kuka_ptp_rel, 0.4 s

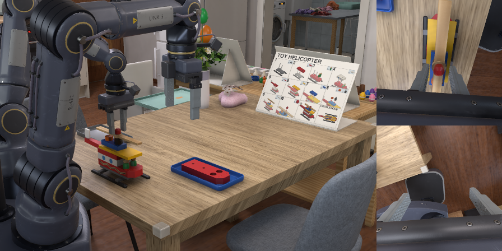R joints -24 5 -6 90 -18 91 19, 386 -203 357, 0 0 -100, 0 -100 0, 110. L joints 5 15 5 111 -26 57 -59, 399 251 166, 0 0 -100, -96 -27 0, 36. Torso joints 464. Base. Camera -161 -1186 693, 47 82 -32, 87 -50 0

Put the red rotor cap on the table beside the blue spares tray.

L: PTP_REL {A1 -0.04, A2 -0.08, A3 0.02, A4 -0.06, A5 0.04, A6 0.14, A7 -0.02}
L: GRIP(9.0)
